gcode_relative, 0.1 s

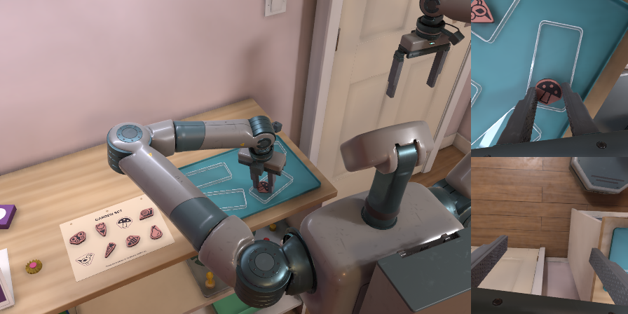R 455 -395 317, 0 0 -100, 0 100 0, 128. L 490 38 42, 14 -15 -98, -72 -69 0, 39. Base. Camera -389 473 1073, 68 -27 -68, -37 -93 0

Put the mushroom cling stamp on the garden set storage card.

T2 G91 G1 X1.0 Y6.0 Z9.0 A0.0 B-0.2 C1.8 S29.0
